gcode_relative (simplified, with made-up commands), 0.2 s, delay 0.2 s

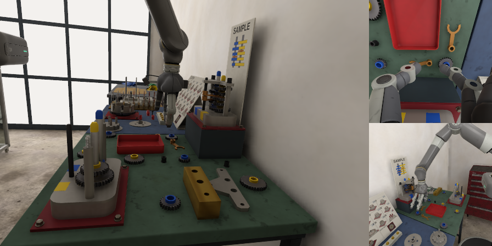R 612 69 102, -1 3 -100, 16 99 3, 39, tips 0 -33 176, 30 125 157, 0 30 178, -30 125 157. Base. Camera 356 -711 300, 37 89 -25, 93 -37 8

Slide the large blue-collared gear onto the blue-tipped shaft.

G91 G1 X11.0 Y13.1 Z-12.3 A-0.1 B0.0 C3.1 S40.2
